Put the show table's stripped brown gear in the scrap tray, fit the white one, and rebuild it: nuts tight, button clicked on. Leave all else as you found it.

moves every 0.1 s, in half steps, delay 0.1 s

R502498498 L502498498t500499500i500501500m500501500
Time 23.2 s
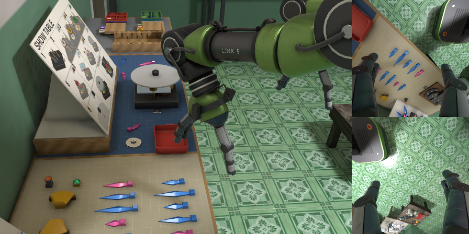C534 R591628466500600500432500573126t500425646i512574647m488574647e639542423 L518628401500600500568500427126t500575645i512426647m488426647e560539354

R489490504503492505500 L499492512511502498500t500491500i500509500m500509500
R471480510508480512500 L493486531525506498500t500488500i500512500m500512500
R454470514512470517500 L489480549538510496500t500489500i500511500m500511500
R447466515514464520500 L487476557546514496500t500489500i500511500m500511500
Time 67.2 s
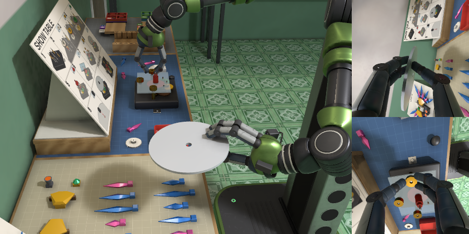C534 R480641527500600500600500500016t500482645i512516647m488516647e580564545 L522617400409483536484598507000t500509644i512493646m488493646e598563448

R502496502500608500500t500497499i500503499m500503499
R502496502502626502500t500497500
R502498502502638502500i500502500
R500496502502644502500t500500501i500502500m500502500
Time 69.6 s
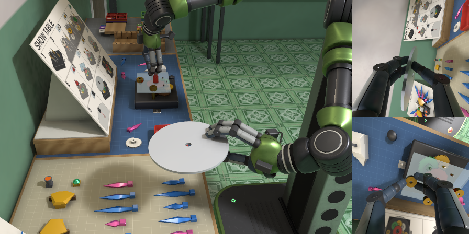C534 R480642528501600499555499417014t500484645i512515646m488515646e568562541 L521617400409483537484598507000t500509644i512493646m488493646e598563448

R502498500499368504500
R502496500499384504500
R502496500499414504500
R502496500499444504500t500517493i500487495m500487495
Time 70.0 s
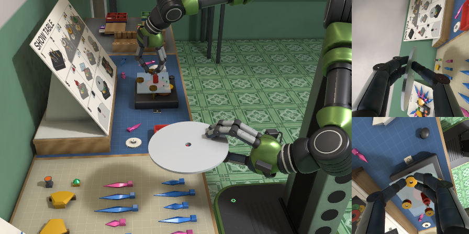C534 R480642527502600500598498479014t500484645i512515646m488514646e578564545 L521617400409483537484598507000t500509644i512493646m488493646e598563448

R502496502499478504500t500506498i500495499m500496499
R502494502500508502500t500499500i500501500m500501500
R502494502500544502500t500498500i500502500m500502500
R502494502500576500500t500497499i500503499m500503499
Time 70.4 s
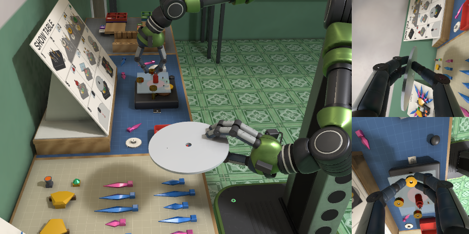C534 R480641527500600500600500500016t500482645i512516647m488516647e580564545 L522617400409483536484598507000t500509644i512493646m488493646e598563448

R502494502500606500500t500497499i500504499m500503499
R502496502500626500500i500503500
R500498502502638502500t500499500
R500498502502644502500i500502501m500502501
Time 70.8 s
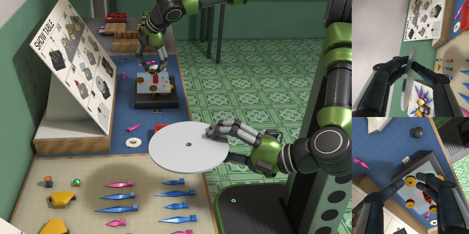C534 R481641528502600499586498450023t500479644i512520646m488519646e575564544 L522617400409483537484598507000t500509644i512493646m488493646e598563448

R500498502502646500500t500499501
R502498502502646500500
R504498501502646498500m500501500
R504500501500642498500
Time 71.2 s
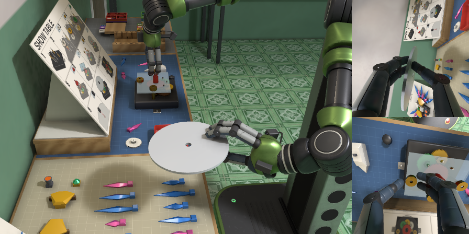C534 R481641528499600499521499402026t500478645i512521647m488521647e563561539 L521617400409483536484598507000t500509644i512493646m488493646e598563448

R504500501501632496500
R504500501501616496500t500504500i500495500m500495500
R504500501501586496500
R504500501500558498500t500504500i500495500m500495500
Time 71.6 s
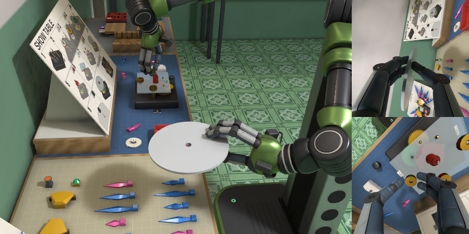C534 R481641528499600500447500415025t500478645i512521647m488521647e550557536 L521617400409483536484598507000t500509644i512493646m488493646e598563448

Rt500504500i500494500m500495500
R504498501498514500500t500499500i500499500m500495500
Rt500501500i500498500m500499500
Rt500509497i500492497m500493497
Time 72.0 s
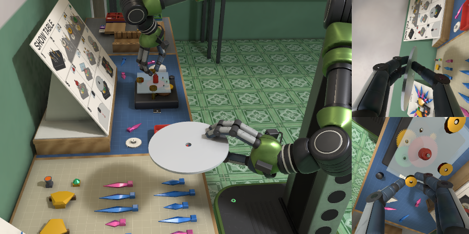C534 R481641528500600500427500431018t500481646i512517647m488516647e547556536 L521617400409483536484598507000t500509644i512493646m488493646e598563448

Rt500517493i500486494m500488494
Rt500514494i500488495m500489495
R502498500500494500500t500515494i500487495m500487495
R502498500500486500500
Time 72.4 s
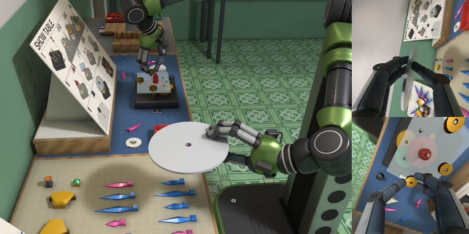C534 R481642528500600500427500432015t500483645i512516647m488515646e547556536 L521617400409483536484598507000t500509644i512493646m488493646e598563448

R500498500500464500500
R500498500500438500500
R500500500500408500500
R500498500500382500500
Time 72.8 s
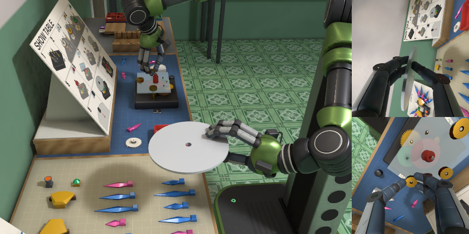C534 R481642528500600500440500420015t500483645i512515647m488515646e549557536 L521617400409483537484598507000t500509644i512493646m488493646e598563448

R500500500500366502500t500516493i500486495m500487495
R500500500500358502500t500518492i500485494m500485494
R500498500502356502500t500520491i500483493m500484493
R500498500502354502500t500521490m500483493
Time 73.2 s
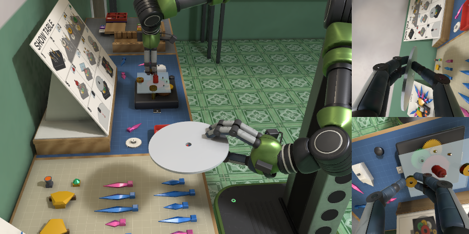C534 R481642528501600499496499400014t500483645i512515646m488515646e560560538 L522617400409483537484598507000t500509644i512493646m488493646e598563448

R500498498502354502500
R502498498500354502500
R502498498499362504500
R502498498499374504500
